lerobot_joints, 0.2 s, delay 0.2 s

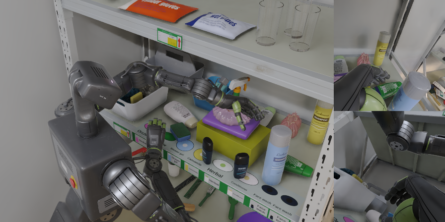R joints 30 18 -73 120 131 31 -103, 366 165 89, 55 73 -41, 26 31 91, 29, tips 15 25 124, 21 69 125, 4 69 125, -12 70 122, -28 72 109. L joints 102 8 -89 80 61 -46 113, 583 -178 246, 8 -79 -60, -99 -12 2, 90, tips 15 6 125, 21 -99 125, 4 -99 125, -12 -100 122, -28 -100 105. Torso joints 454. Base. Camera -286 -889 1065, 46 67 -58, 82 -57 -1
{"right_j1.pos": 29.7, "right_j2.pos": 17.8, "right_j3.pos": -73.4, "right_j4.pos": 119.9, "right_j5.pos": 131.0, "right_j6.pos": 30.8, "right_j7.pos": -103.1, "right_grip.pos": 30, "right_thumb_x.pos": 15.3, "right_thumb_y.pos": 24.9, "right_thumb_z.pos": 124.2, "right_index_x.pos": 20.9, "right_index_y.pos": 68.9, "right_index_z.pos": 125.4, "right_middle_x.pos": 4.1, "right_middle_y.pos": 69.0, "right_middle_z.pos": 125.3, "right_ring_x.pos": -12.4, "right_ring_y.pos": 69.8, "right_ring_z.pos": 121.7, "right_little_x.pos": -27.6, "right_little_y.pos": 72.2, "right_little_z.pos": 109.1, "left_j1.pos": 101.5, "left_j2.pos": 8.2, "left_j3.pos": -88.6, "left_j4.pos": 79.7, "left_j5.pos": 60.8, "left_j6.pos": -46.1, "left_j7.pos": 113.2, "left_grip.pos": 94, "left_thumb_x.pos": 15.1, "left_thumb_y.pos": 5.8, "left_thumb_z.pos": 124.6, "left_index_x.pos": 20.8, "left_index_y.pos": -99.3, "left_index_z.pos": 125.4, "left_middle_x.pos": 4.1, "left_middle_y.pos": -99.4, "left_middle_z.pos": 125.0, "left_ring_x.pos": -12.4, "left_ring_y.pos": -99.9, "left_ring_z.pos": 121.6, "left_little_x.pos": -28.1, "left_little_y.pos": -100.0, "left_little_z.pos": 104.6, "t1.pos": 453.9, "forward.pos": 0.0, "left.pos": 0.0, "turn_left.pos": 0.0}

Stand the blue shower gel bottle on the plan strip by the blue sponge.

{"right_j1.pos": 29.7, "right_j2.pos": 17.8, "right_j3.pos": -73.4, "right_j4.pos": 119.9, "right_j5.pos": 130.9, "right_j6.pos": 30.7, "right_j7.pos": -103.0, "right_grip.pos": 31, "right_thumb_x.pos": 15.3, "right_thumb_y.pos": 24.7, "right_thumb_z.pos": 124.2, "right_index_x.pos": 20.9, "right_index_y.pos": 68.5, "right_index_z.pos": 125.7, "right_middle_x.pos": 4.1, "right_middle_y.pos": 69.2, "right_middle_z.pos": 125.4, "right_ring_x.pos": -12.5, "right_ring_y.pos": 69.7, "right_ring_z.pos": 121.8, "right_little_x.pos": -27.6, "right_little_y.pos": 72.1, "right_little_z.pos": 109.1, "left_j1.pos": 97.7, "left_j2.pos": -0.4, "left_j3.pos": -87.9, "left_j4.pos": 66.3, "left_j5.pos": 54.6, "left_j6.pos": -39.0, "left_j7.pos": 116.0, "left_grip.pos": 94, "left_thumb_x.pos": 15.2, "left_thumb_y.pos": 6.0, "left_thumb_z.pos": 124.5, "left_index_x.pos": 21.0, "left_index_y.pos": -98.8, "left_index_z.pos": 125.6, "left_middle_x.pos": 4.1, "left_middle_y.pos": -99.6, "left_middle_z.pos": 125.4, "left_ring_x.pos": -12.5, "left_ring_y.pos": -100.1, "left_ring_z.pos": 121.6, "left_little_x.pos": -28.1, "left_little_y.pos": -100.4, "left_little_z.pos": 104.6, "t1.pos": 454.1, "forward.pos": 0.0, "left.pos": -0.1, "turn_left.pos": 0.0}
